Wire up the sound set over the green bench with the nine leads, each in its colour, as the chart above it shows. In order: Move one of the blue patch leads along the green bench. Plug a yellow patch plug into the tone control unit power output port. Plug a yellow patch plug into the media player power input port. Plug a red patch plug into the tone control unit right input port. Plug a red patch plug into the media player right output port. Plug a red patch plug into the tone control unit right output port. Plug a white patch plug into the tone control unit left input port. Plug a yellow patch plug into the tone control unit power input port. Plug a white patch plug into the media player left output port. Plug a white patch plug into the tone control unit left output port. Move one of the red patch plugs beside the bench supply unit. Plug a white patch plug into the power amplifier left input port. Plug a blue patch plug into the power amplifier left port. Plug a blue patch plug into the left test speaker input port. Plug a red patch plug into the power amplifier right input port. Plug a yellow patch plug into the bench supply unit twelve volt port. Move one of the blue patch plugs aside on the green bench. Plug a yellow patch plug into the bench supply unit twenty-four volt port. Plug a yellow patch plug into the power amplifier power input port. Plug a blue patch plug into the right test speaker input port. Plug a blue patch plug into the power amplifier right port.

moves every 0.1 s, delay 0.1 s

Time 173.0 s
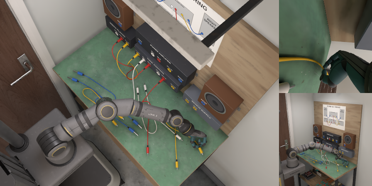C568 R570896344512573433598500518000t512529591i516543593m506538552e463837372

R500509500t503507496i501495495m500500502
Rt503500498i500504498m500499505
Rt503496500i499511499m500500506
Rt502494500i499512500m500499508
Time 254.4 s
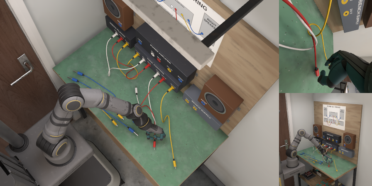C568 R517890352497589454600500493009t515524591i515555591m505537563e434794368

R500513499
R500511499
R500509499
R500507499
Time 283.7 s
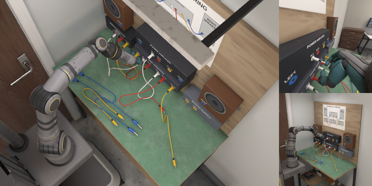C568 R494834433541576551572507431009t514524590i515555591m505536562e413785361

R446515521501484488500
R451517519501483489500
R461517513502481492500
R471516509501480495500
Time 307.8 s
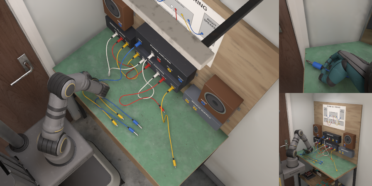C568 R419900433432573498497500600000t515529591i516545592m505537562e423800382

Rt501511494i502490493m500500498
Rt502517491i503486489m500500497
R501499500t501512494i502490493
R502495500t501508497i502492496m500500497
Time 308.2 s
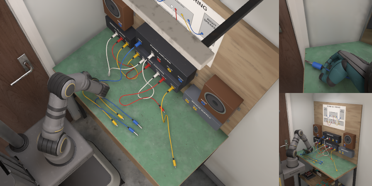C568 R419900433432573498497500600000t515530590i516543591m505537561e423800382

R503491500
R505485499m500500497
R506481499t501509496i502492495
R507478499
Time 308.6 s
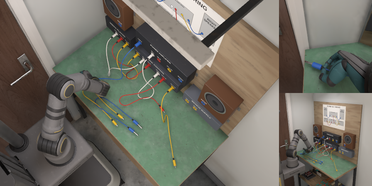C568 R420896433432573498497500600000t515530590i516543592m505537558e423799381

R507478499m500500498
R505485499
hold
R501498500m500500498
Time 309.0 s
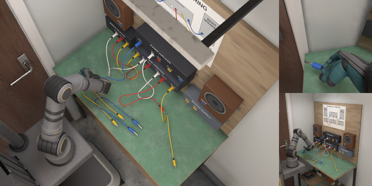C568 R422890433432573498497500600000t515530590i516543592m505537556e422795377

R501499500
hold
R501499500m500501498
R503498501501502502500
R506496503502505503500
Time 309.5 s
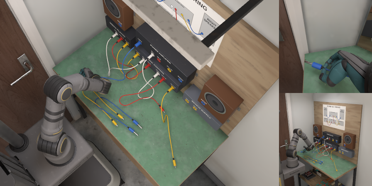C568 R422890433432573498497500600000t515530590i516543592m505538553e422795376

R510493505503509504500e500500500
R513491507504513505500
R515489509506516507500
R516488511507518508500
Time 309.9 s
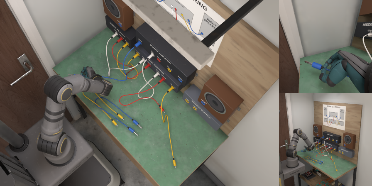C568 R425887435429569509509496600000t515530590i516543592m505538552e422795376

R518487512508518508500
R517486512509519507500
R518486512509519507500
R517486512509520506500
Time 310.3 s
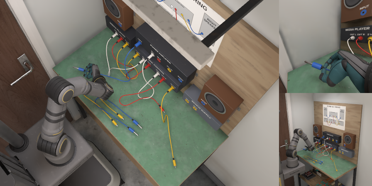C568 R431882440427561532532488594000t515530590i516543592m505538552e424794375

R517487511508520506500
R515488510506520505500
R513489509503521503500
R511490508500522503500
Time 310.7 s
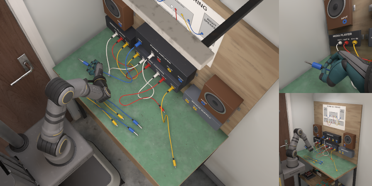C568 R436878445432553552551484584000t515530590i516543592m505538552e424793373

R510490507498522503500t501510495i502491494
R510491507498522503500t501509496
R509491507498522503500
R509491508498522503500t501510495
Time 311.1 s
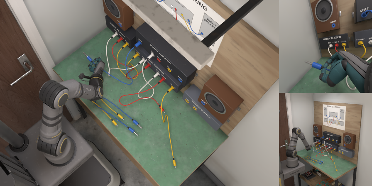C568 R441874448449551569575487565000t515530590i516543592m505538552e420790369

R509491508498522503500t501512494i502489493
R509491508498523503500t502514493i503487491
R509491507498523503500t502515492i503486490
R508490507498523504500t502517490i503484488
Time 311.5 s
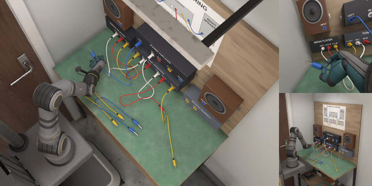C568 R445871452467551579590491543000t515531590i516543592m505538552e415787365

R507490507499522504500t503518489i504483487
R507491506499522504500
R507492506499522504500
R506492506499522504500
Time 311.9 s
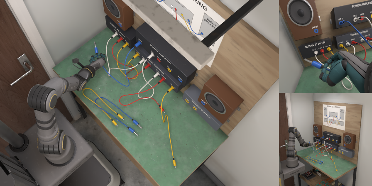C568 R447868454487552585598496518000t515533589i516541591m505538552e411786363

R507489506498522505500t502515491i503486489
R508488506496521507500
R508486506495520509500
R508485506494519511500i504485488
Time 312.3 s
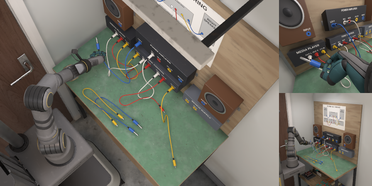C568 R450864457505554584600503492000t515535589i517540590m505538552e407786364

R506485506493518512500t503512493i503488491
R505484505493517513500t502508496i502492494
R504485504494517514500t502507497i502493495
R504485503494517514500
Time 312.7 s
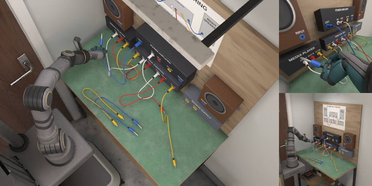C568 R453859459515562577594515470000t514534589i516540591m505538552e407786364

R504485503495517514500
R504484503495517514500
R506479503496517515500e502506512
R507473505496517515500
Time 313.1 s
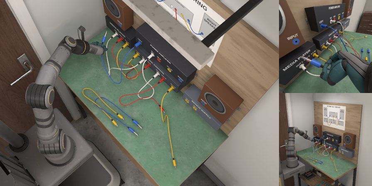C568 R454853460519569569582528450000t514534589i516541591m505538552e408787367

R508471505497515514500
R509473505498513513500t502509495i502490493
R509480506499510510500t502511494i503489491
R511485508500507507500t502510495i503490492
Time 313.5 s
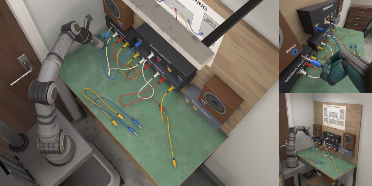C568 R457844461519575563566538435000t514534589i516541591m505538552e409790372

R512492509t502511494i503489491
R512497509t502512493i503487490e510508511
R509500507t501509496i502491494e510506507
R506500504500500500500t502507496i502492494e508504504
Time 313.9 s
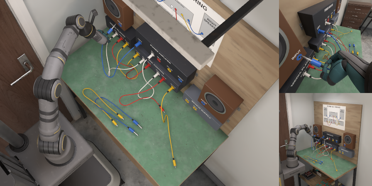C568 R460842465519576562561541432000t514534589i516541591m505538552e412793376

R504500501e505502502
Re504500501
R502499500
hold
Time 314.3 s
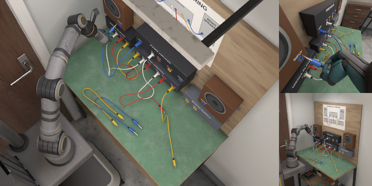C568 R461842465519576562561541432000t515534589i516541591m505538552e415794377

hold
hold
hold
hold
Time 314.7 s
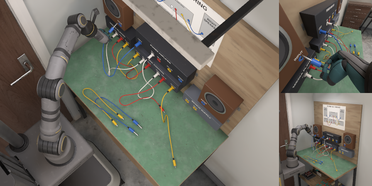C568 R461842466519576562561541432000t515534589i516541591m505538552e415794377

hold
hold
hold
hold
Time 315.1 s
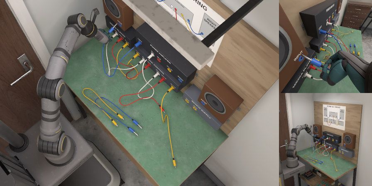C568 R461842466519576562561541432000t515534589i516541591m505538552e415794377

hold
hold
hold
R500500499498500502500
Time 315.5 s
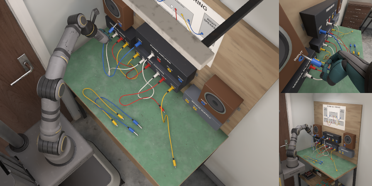C568 R461842466519576562561541432000t515534589i516541591m505538552e415794377

R500501500496501504500
R501503500494501506500e511509510
R501504501493501508500
R501504500493501509500e518514512
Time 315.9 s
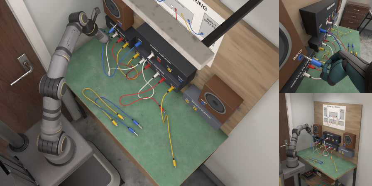C568 R461842466515580558558540429000t515534589i516541591m505538552e416796379

R501503500493500510500e517517513
R501503500495500510500
R501503500496500509500
R501502500497500507500
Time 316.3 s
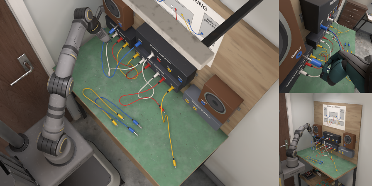C568 R461844466507585552554541426000t515534589i516541591m505538552e422801384

Re509508504
R501501499499500503500
R501500499
hold
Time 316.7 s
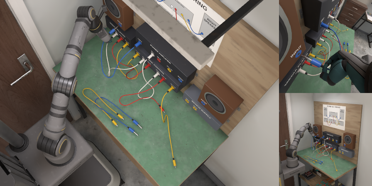C568 R461845466502587549551542425000t515534589i516541591m505538552e425804386

hold
hold
hold
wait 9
R502499498 B500501500
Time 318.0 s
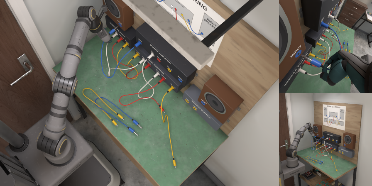C568 R461845466501587549551542425000t515534589i516541591m505538552e425805386

R503499497 B500503500
R505500495 B500505500
R506500494 B499508500
R508500492 B499510500
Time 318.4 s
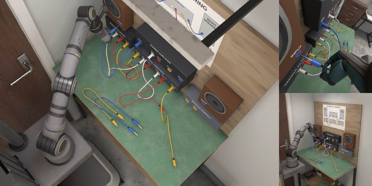C568 R461845466501587549551542425000t515534589i516541591m505538552e425804386

R509499490 B499512500
R512499488 B499514499
R513499487 B499515499
R513499487 B499515500
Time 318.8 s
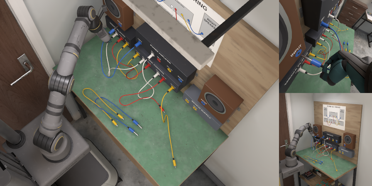C568 R460845466501587549551542425000t515534589i516541591m505538552e422801387

R513500487 B499516500
R514500486 B499516499
R513500487 B499516499
R513499487 B499515500
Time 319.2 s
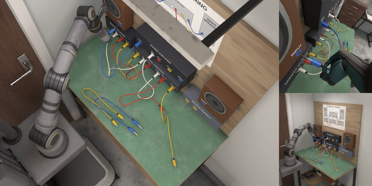C568 R460845466501587549550542425000t515534589i516541591m505538552e419799387

R512499488 B500513500
R510499489 B500512500
R510499491 B499510500
R507500493 B499508500
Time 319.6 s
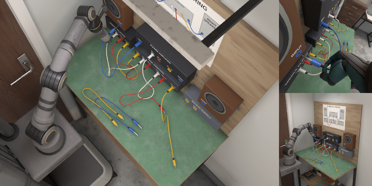C568 R460845466501587549550542425000t515534589i516541591m505538552e416797388

R505499494 B500505500
R504499496 B500503500
hold
hold
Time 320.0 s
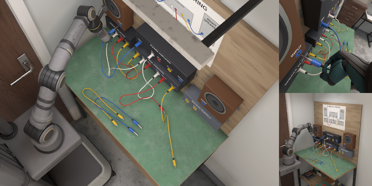C568 R460845466501587549550542425000t515534589i516541591m505538552e414796389

R501500499
hold
hold
hold
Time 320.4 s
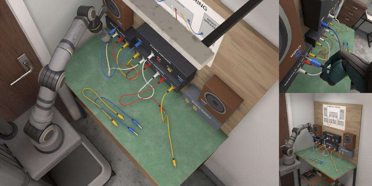C568 R460845466501587549550542425000t515534589i516541591m505538552e414796389

hold
hold
R503499501
R505499503
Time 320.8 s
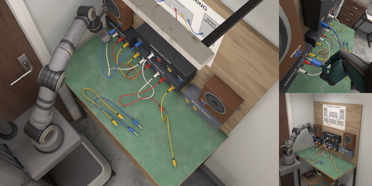C568 R460845466501587549550542425000t515534589i516541591m505538552e414796389

R506499504499500501500
R505499504e509509506
R503497503498500502500e510511507
R502496501496500504500e510514510
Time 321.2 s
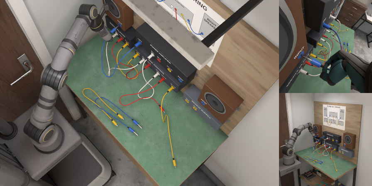C568 R462844467500588548550542424000t515534589i516541591m505538552e416798391

R502494501495500505500e510518515
R502494501494500506500e509522518
R502495500495500506500t501508496i502491494
R502496500497500505500t501508497i502492495
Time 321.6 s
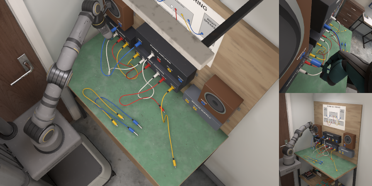C568 R462843468495590543547540421000t515534589i516541591m505538552e420804395

R502498500499500502500
R502499501501500499500i502492494
R503499501503501496500
R503500501504501495500
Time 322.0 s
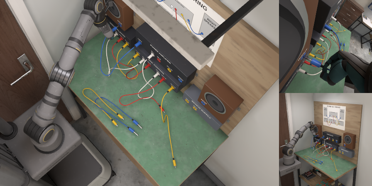C568 R463842468493591542547540421000t514534590i516541592m505538552e421808398

R503500501504501494500
R503500502504500494500
R503499502504500494500
R504499502504500494500
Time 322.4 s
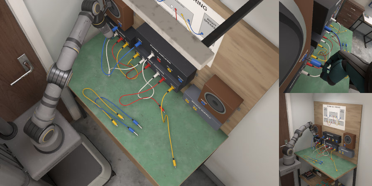C568 R464842469500589546549540423000t514534590i516541592m505538552e420804395

R505500503505501493500t502508495i502491493
R507500504507501491500t502510494i503489492
R508500505508501489500t502512493i503488490
R507500505508500489500t502513492i503486489
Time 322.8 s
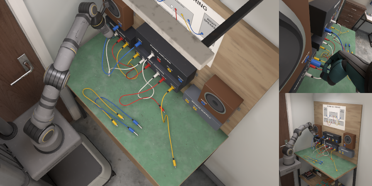C568 R465842470507586551551541424000t514534590i516541591m505538552e418800392

R507500506506500492500t503515491i504485488
R508501508t503516490i504484487
R510500509
R511501510
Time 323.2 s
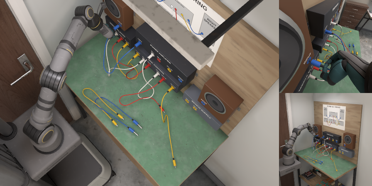C568 R466842471516580557555541427000t514535589i516541591m505538552e416797389

R510500509
R509500508500500500500
hold
hold
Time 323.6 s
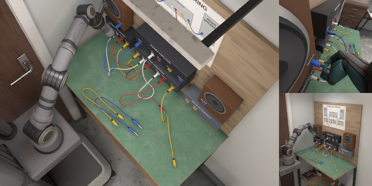C568 R468842473516581557555541427000t514535589i516542591m505538552e417799392

R508500505
R507500503
R505500500
R502500498
